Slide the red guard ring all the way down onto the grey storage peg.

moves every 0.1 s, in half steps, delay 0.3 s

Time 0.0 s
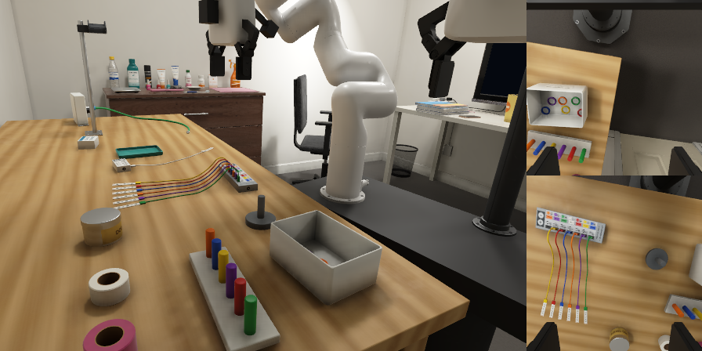C519 R483509420500600500560500420089e531467512 L556508339500600500560500420089e663449335

hold
R505502493
R512508481499500497486
R525516458498500495500
R538526435497502492476
R550532419497502492500
R557536408495502490487
R557536406495502490500e480482447
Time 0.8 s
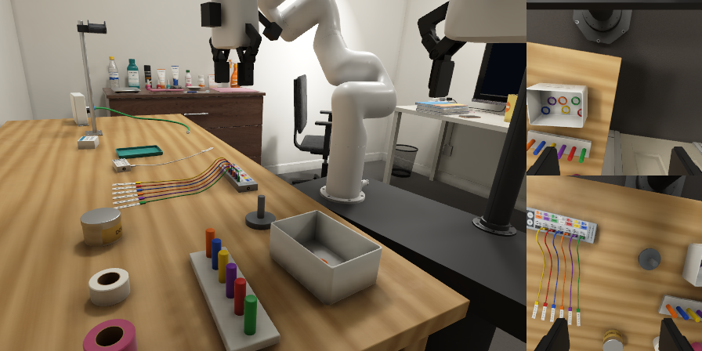C519 R487512413503600499559497419064e530466508 L556508339500600500560500420089e663449335

R556538404495502490485
R558538404494500489500
R556538404494502489486
R559538403494502489500
R559536403494502489485
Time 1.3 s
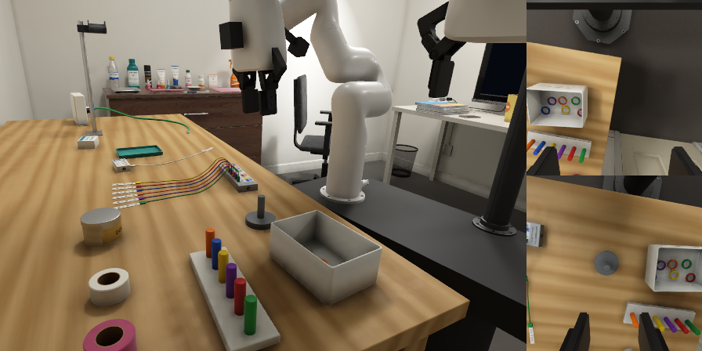C519 R499520392510599497558491419041e526461497 L556508339500600500560500420089e663449336

R556540404494502489500e496490426
R554542403494502489479
R555548407494502489500
R554552409491502490500
R549562418493502491500
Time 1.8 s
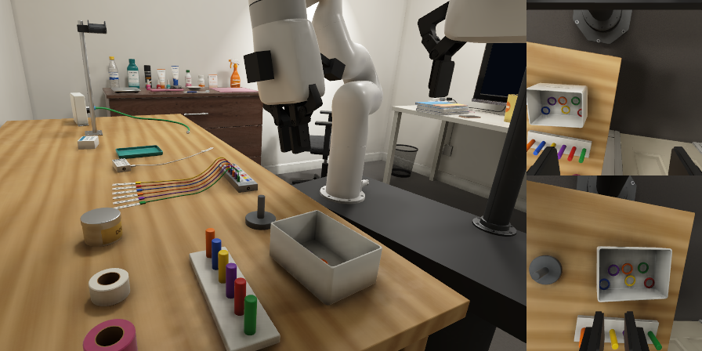C519 R514530367521598493555482418010e525457475 L556508339500600500560500420089e663449335

R541568428494502493500
R528566449495502496500
R517554472
R504532491
R501516498
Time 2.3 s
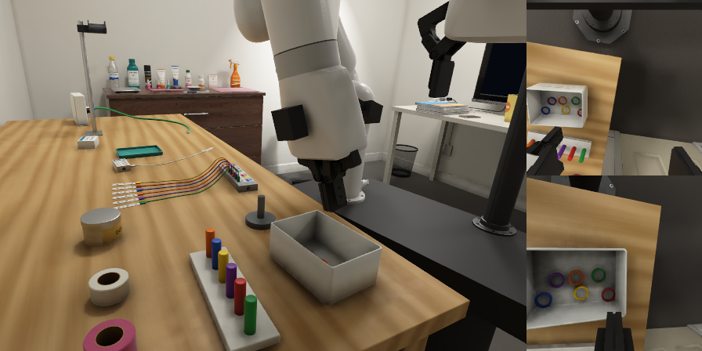C519 R524543349527596489553476419000e520460461 L556508339500600500560500420089e663449335

R501506498498500499500
R500502500
hold
hold
hold
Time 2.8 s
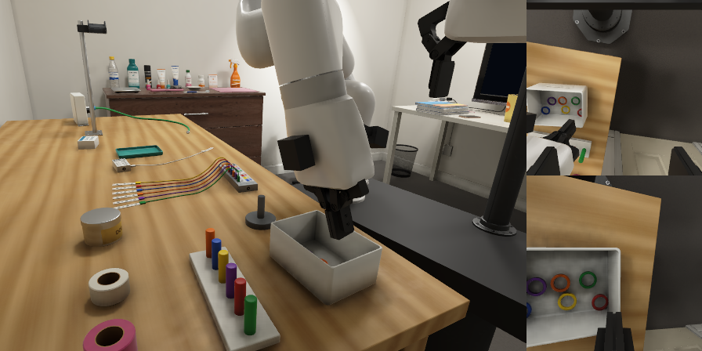C519 R526549347528595488552474419000e517463457 L556508339500600500560500420089e663449335

R500508500
R500522500
R500542500
R498558499
R500568500499500502500e487514482
R502570501e488514480
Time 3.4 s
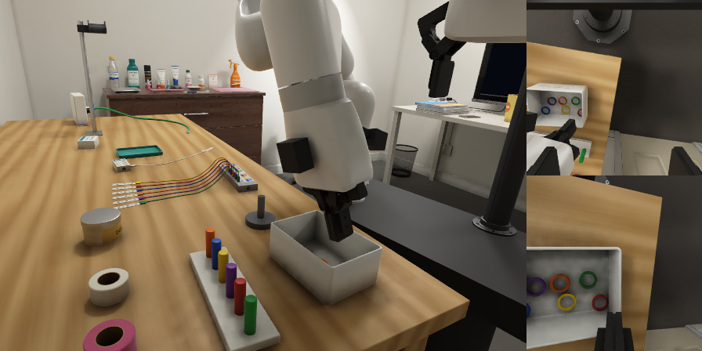C519 R525552347528595488552474419000e516464456 L556508339500600500560500420089e663449336

R503556499
R498542499
R498526499
R500518500
R501510503503500499500
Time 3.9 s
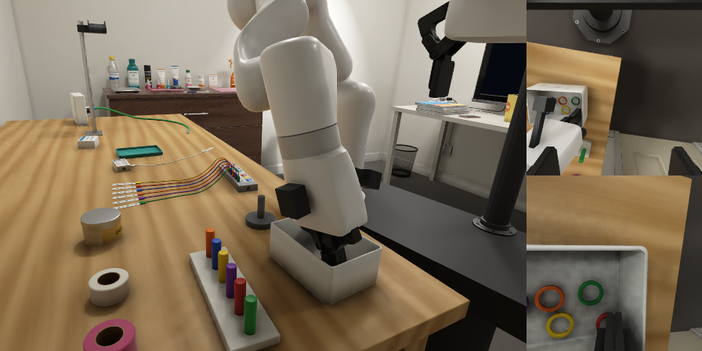C519 R525567347527595488552475419000e512468452 L556508339500600500560500420089e663449336

R498504510507500498500
R495502519515498495500
R489502528521496495500
R484504530524498499500
R483504532524498505500
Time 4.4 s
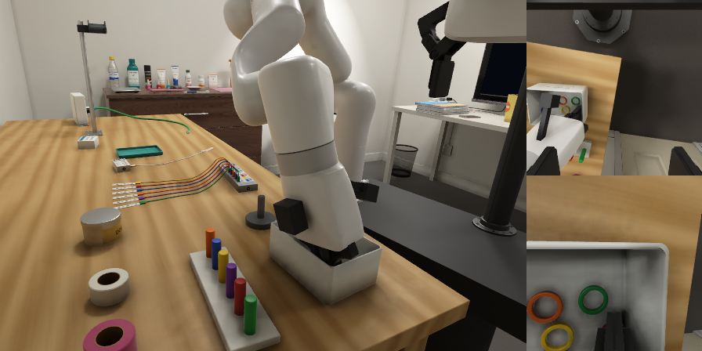C519 R525569348528596490553476418000e511469451 L556508339500600500560500420089e663449335

R482504531522498509500
R482504531520500510500e516492485
R481504527518500509500
R488504519512500507500
R499504504507500505500
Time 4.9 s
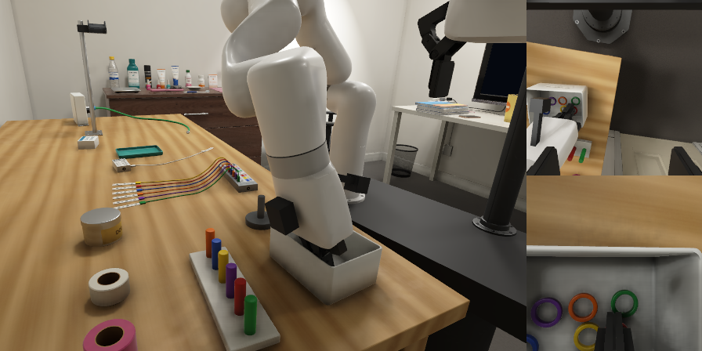C519 R522569354527596506554490417000e511470449 L556508339500600500560500420089e663449335

R508504490
R515504478499500502500
R516502476
R510494485
R505486493499500504516
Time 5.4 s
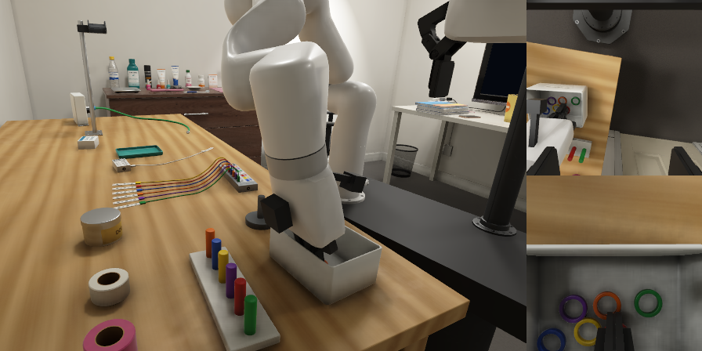C519 R521570356523596515554500416000e513470445 L556508339500600500560500420089e663449336

R497484497491500514500
R491488495484500524531e537462521
R488502498480500531500e545458522
R487504495480500531500e547462518
R492504499486500520500
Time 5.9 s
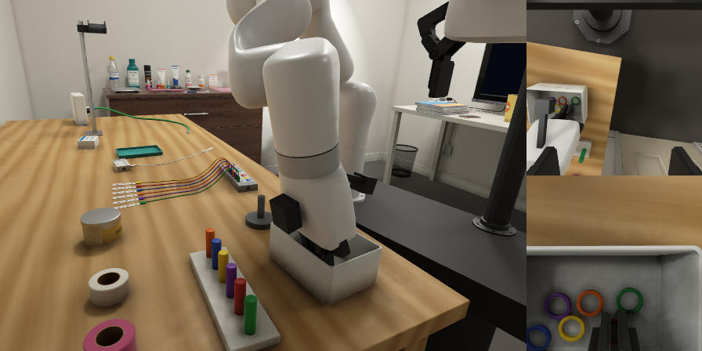C519 R522568353517598511554500416021e517467446 L556508339500600500560500420089e663449335

hold
hold
hold
hold
R500506500
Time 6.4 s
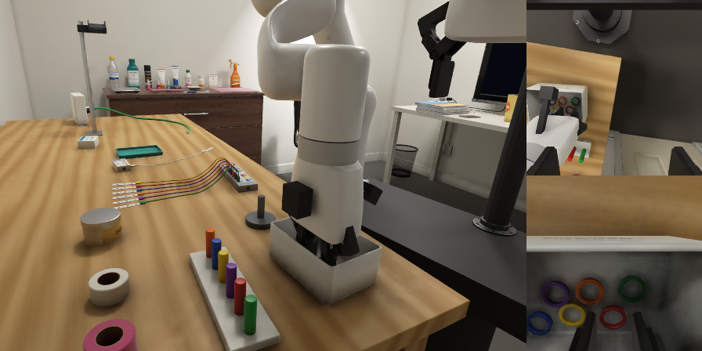C519 R520568353500600500554500416031e523462449 L556508339500600500560500420089e663449335

R498512499
R498514499
R498510499
hold
R502504501
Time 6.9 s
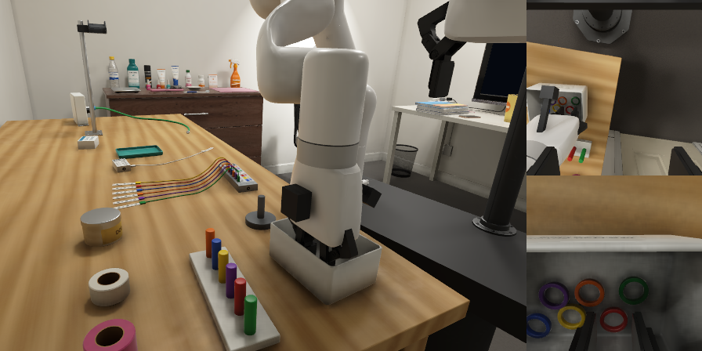C519 R520570353500600500554500416031e522462448 L556508339500600500560500420089e663449335

hold
R500502500500498500488
hold
hold
hold
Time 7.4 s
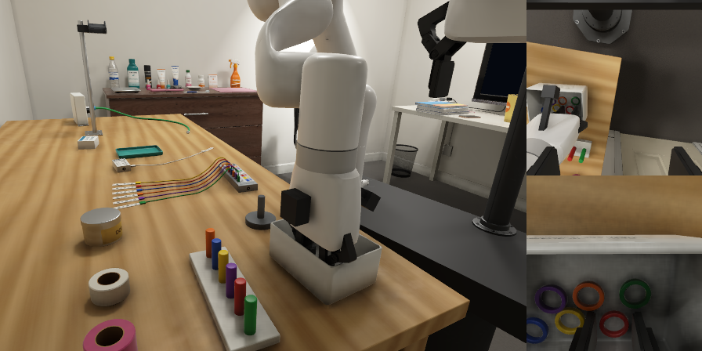C519 R520571353500600500554500416031e522463448 L556508339500600500560500420089e663449335

hold
R500500500500500500492
hold
hold
R500486500
R500470500
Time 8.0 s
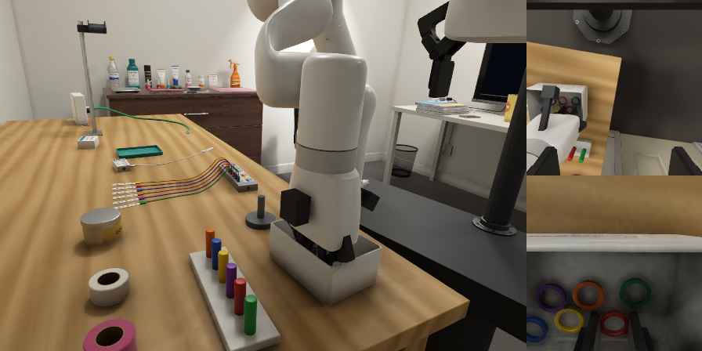C519 R520571353500600500555500416025e522463448 L556508339500600500560500420089e663449335

R500444500
R499426502e534474524
R495410509e546468531
R490412522
R475438553
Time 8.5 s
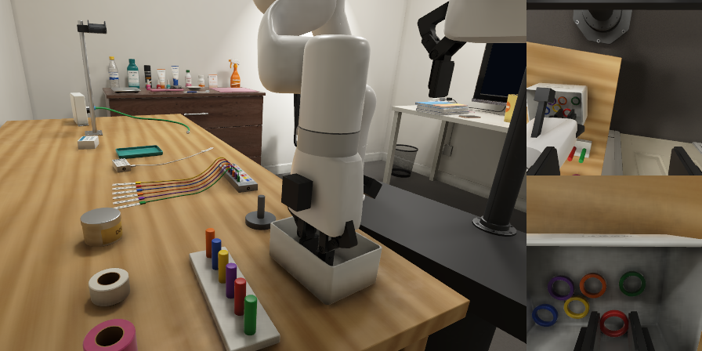C519 R519562353500600500555500416025e525459451 L556508339500600500560500420089e663449335

R464468576e598462546
R462496588e658466513
R466506577e682486478
R466508573
R455504583
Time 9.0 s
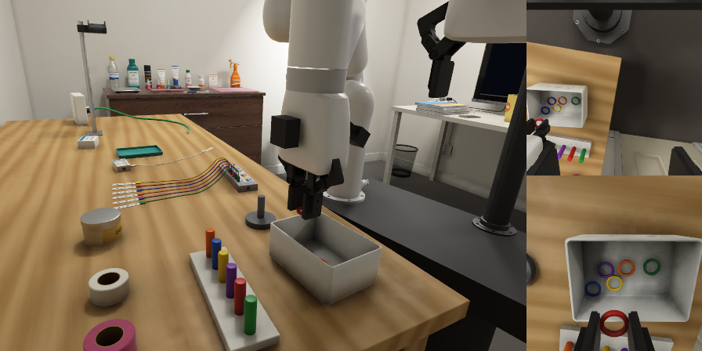C519 R514548364500600499555500416025e539452460 L556508339500600500560500420089e663449335

R453502594
R458500593
R457504589e530504518
R467504569e503498525
R478502545e491494524
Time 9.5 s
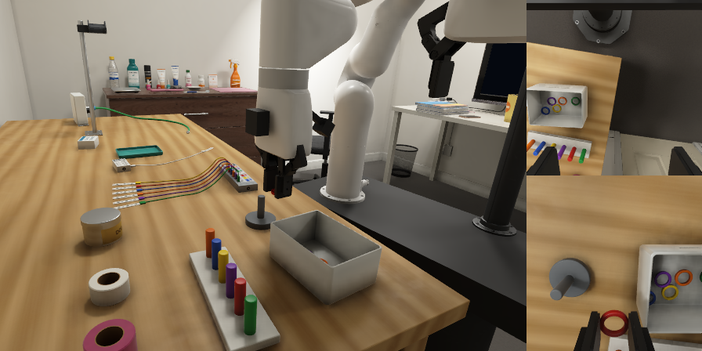C519 R504550386500600500555500416025e575452457 L556508339500600500560500420089e663449335

R490500520e490496515
R496502509
hold
hold
hold
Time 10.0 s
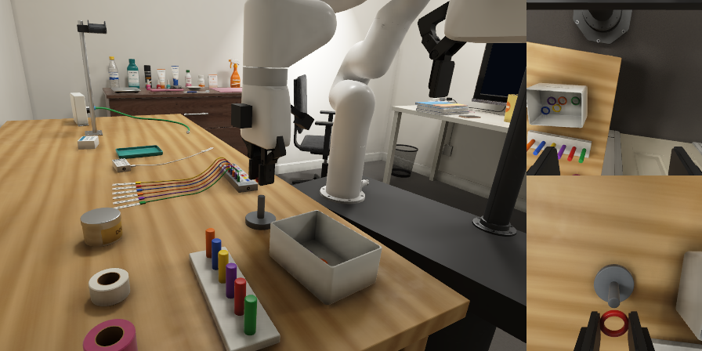C519 R499550397500600500554500416025e575451462 L556508339500600500560500420089e663449335

R499506497
R499514497
R500526500
R500534500
R500534500
R500530500
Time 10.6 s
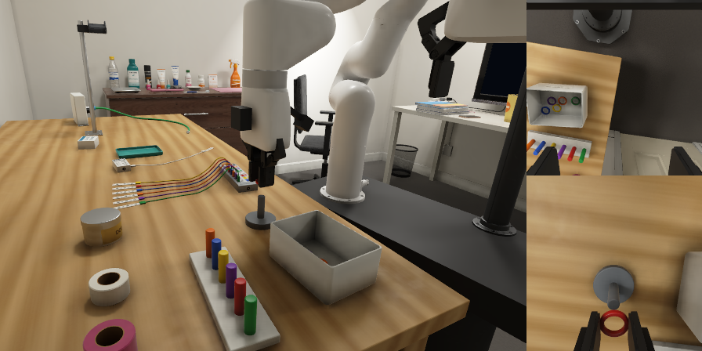C519 R500551396500600500555500416025e574451461 L556508339500600500560500420089e663449336

R500530500
R502538501
R500542500
R500544500
R500534500
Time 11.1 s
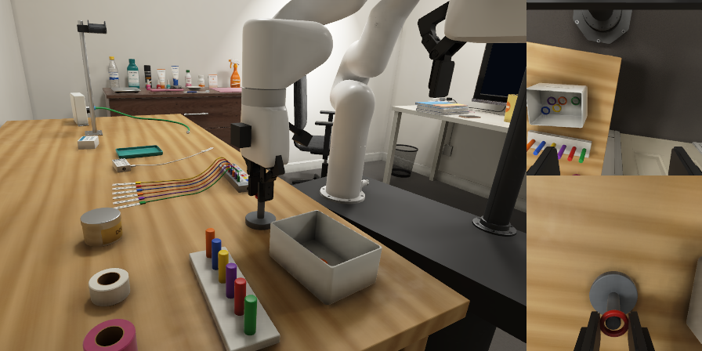C519 R500560396500600500555500416025e568450460 L556508339500600500560500420089e663449335

R500526500
R501512498
hold
hold
hold
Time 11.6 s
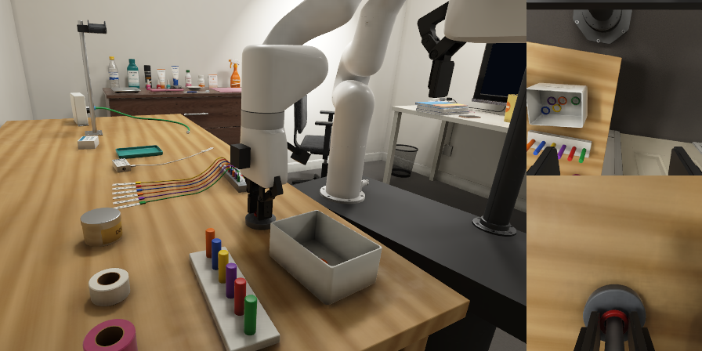C519 R500568396500600500555500416025e561450460 L556508339500600500560500420089e663449335

R500500500500500500513
hold
hold
hold
R500498500
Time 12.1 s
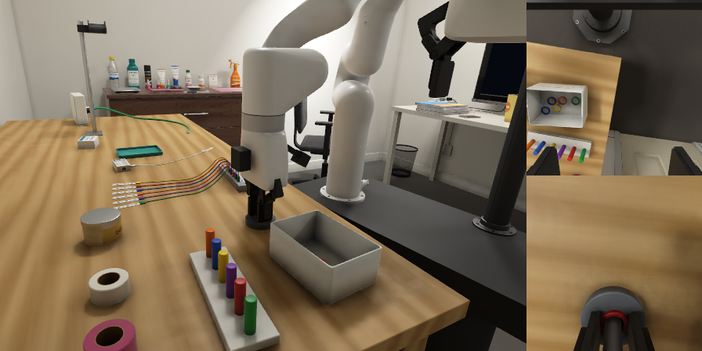C519 R500569396500600500555500416034e560450460 L556508339500600500560500420089e663449335

R500486500
R497470501
R498444499e551504507
R500422500e562506511
R501406498e563508514
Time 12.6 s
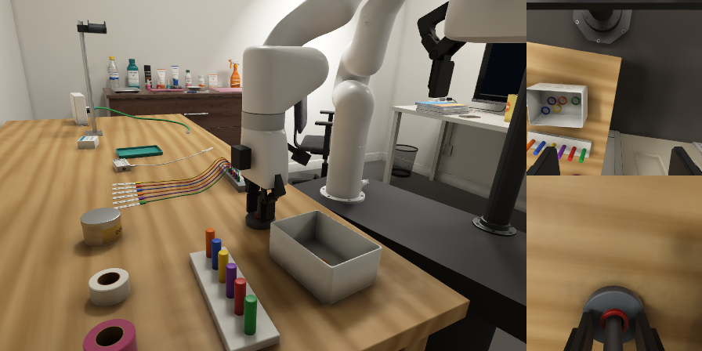C519 R500566396500600500555500416038e563450460 L556508339500600500560500420089e663449336

R500406500e550508515
R500428500e529506513
R500452500e514502509
R500478500e502500505
hold
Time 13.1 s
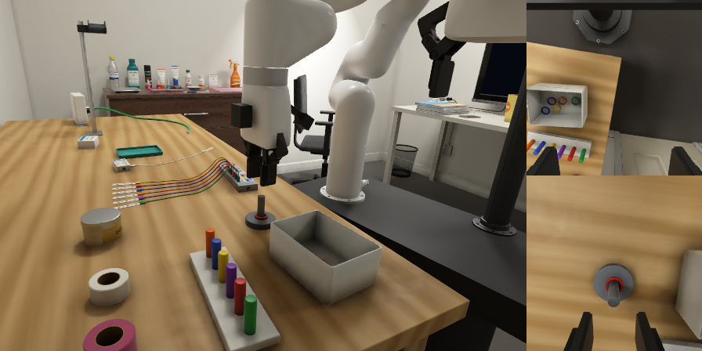C519 R499546396499600499555500416038e577452463 L556508339500600500560500420089e663449336

hold
hold
hold
hold
hold
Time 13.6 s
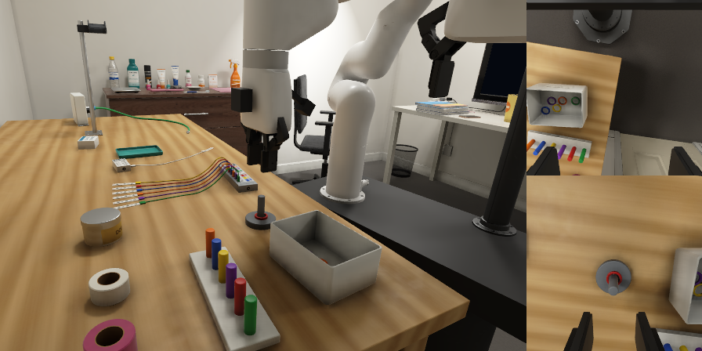C519 R500543396500600500555500416038e577452463 L556508339500600500560500420089e663449336

hold
hold
hold
hold
hold
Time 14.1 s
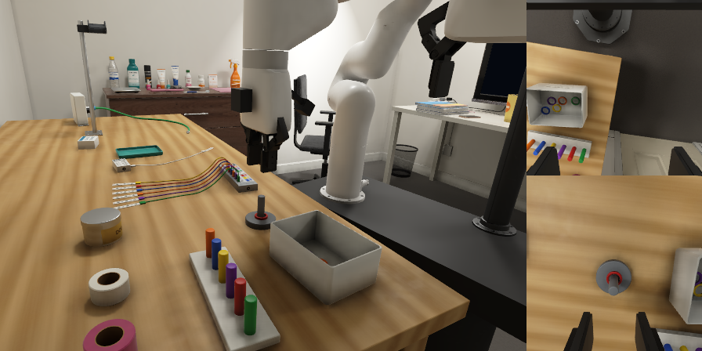C519 R499543396500600500555500416038e577452463 L556508339500600500560500420089e663449335

hold
hold
hold
hold
hold
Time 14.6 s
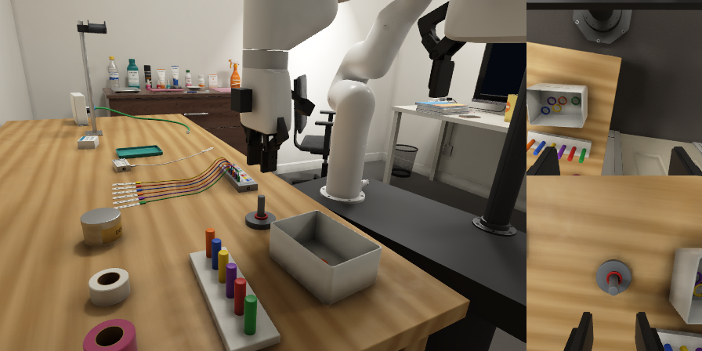C519 R499544396500600500555500416038e577452463 L556508339500600500560500420089e663449335

done
